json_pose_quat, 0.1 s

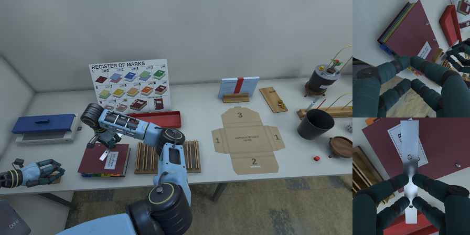R 508 -146 134, 0 0 -100, 83 57 0, 3, tips 18 -10 129, 19 9 129, -19 9 129, -19 -10 130. L 478 78 168, 18 -66 -73, 20 -70 69, 0, tips 19 5 130, 19 -8 130, -19 -7 131, -19 7 130. Base. Camera -18 -224 909, 52 -26 -81, -49 -87 -3
{"right": {"position": [0.508, -0.146, 0.134], "rotation": [0.001, 0.466, 0.885, 0.000], "gripper": 0.003, "thumb": [0.018, -0.010, 0.129], "index": [0.019, 0.009, 0.129], "middle": [-0.019, 0.009, 0.129], "ring": [-0.019, -0.010, 0.130]}, "left": {"position": [0.478, 0.078, 0.168], "rotation": [0.366, 0.921, 0.127, 0.048], "gripper": 0.000, "thumb": [0.019, 0.005, 0.130], "index": [0.019, -0.008, 0.130], "middle": [-0.019, -0.007, 0.131], "ring": [-0.019, 0.007, 0.130]}, "base": [0.000, 0.000, 0.000]}

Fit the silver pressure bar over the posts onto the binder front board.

{"right": {"position": [0.511, -0.140, 0.138], "rotation": [0.001, 0.560, 0.829, 0.000], "gripper": 0.000, "thumb": [0.018, -0.005, 0.127], "index": [0.019, 0.000, 0.125], "middle": [-0.019, -0.001, 0.125], "ring": [-0.019, 0.001, 0.125]}, "left": {"position": [0.478, 0.078, 0.169], "thumb": [0.019, 0.004, 0.130], "index": [0.019, -0.004, 0.129], "middle": [-0.019, -0.004, 0.129], "ring": [-0.019, 0.003, 0.129]}}
